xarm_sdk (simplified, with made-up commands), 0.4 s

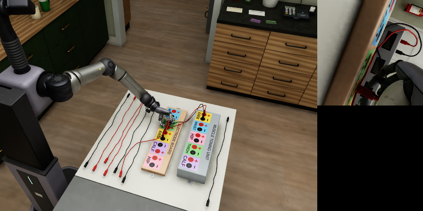R 335 -582 40, -73 -47 -50, 50 -86 8, 12, tips 14 22 91, 14 55 92, 5 36 56, -8 35 50. Base. Camera -641 -885 1185, 67 25 -69, 35 -94 1
arm.set_servo_cartesian([335.1, -581.7, 40.1, 170.7, 59.4, 21.8])
arm.set_gripper_position(122)
arm.move_thumb(13.5, 21.8, 91.0)
arm.move_index(14.4, 55.4, 92.3)
arm.move_middle(5.5, 36.4, 56.3)
arm.move_ring(-8.5, 35.1, 49.8)
base.move(0.0, 0.0, 0.0)

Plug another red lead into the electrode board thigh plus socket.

arm.set_servo_cartesian([334.6, -581.7, 45.8, 173.8, 59.4, 24.4])
arm.set_gripper_position(98)
arm.move_thumb(14.2, 23.8, 91.0)
arm.move_index(14.6, 55.7, 91.9)
arm.move_middle(5.5, 36.2, 62.3)
arm.move_ring(-8.5, 34.1, 55.3)
base.move(0.1, 0.0, 0.0)
